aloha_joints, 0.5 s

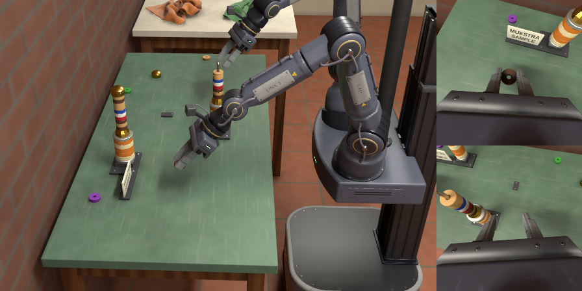R joints -10 5 15 109 -35 38 22, 484 -110 959, 60 19 -78, 31 -95 0, 51. L joints -15 21 -29 100 -22 15 14, 590 334 866, 66 12 -74, 18 -98 0, 29. Torso joints 343. Base. Camera 429 1582 1760, 4 -83 -56, -100 -4 0
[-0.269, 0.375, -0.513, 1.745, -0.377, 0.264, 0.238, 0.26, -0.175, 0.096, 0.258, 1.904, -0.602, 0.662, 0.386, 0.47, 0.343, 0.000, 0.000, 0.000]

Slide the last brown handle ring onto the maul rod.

[-0.505, 0.206, -0.469, 1.802, -0.459, 0.431, 0.263, 0.00, -0.022, 0.078, 0.102, 1.949, -0.666, 0.520, 0.408, 0.47, 0.343, 0.000, 0.000, 0.000]
